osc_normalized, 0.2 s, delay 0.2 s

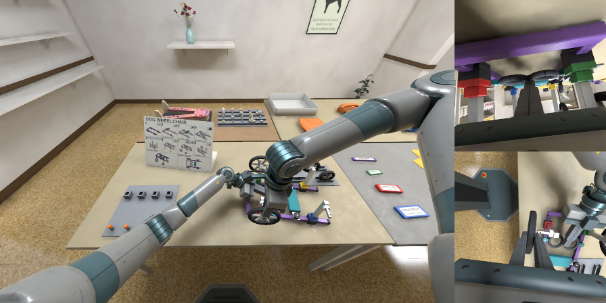R 386 -138 193, -1 0 -100, 99 -13 -1, 16. L 540 -218 43, -11 -88 -46, 99 -13 0, 0. Base. Head 0 43. Camera 138 -1 709, 73 0 -68, 0 -100 0

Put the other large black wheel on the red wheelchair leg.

[0.000, 0.000, 0.000, 0.000, 0.000, 0.000, 0.99, 0.000, 0.000, 0.000, 0.000, 0.000, 0.000, 0.92, 0.000, 0.000, 0.000, 0.000, 0.000]
